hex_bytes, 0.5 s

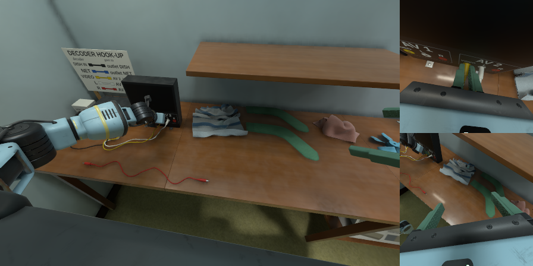R 352 197 189, -29 60 75, 75 -34 57, 110. L -214 499 563, 8 75 65, 99 1 -13, 11. Base. Head 9 47. Camera 563, 0 73 69, 100 0 0

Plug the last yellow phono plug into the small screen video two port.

8008008008008008000007958007AF8057CB808FFF8048007FF800800
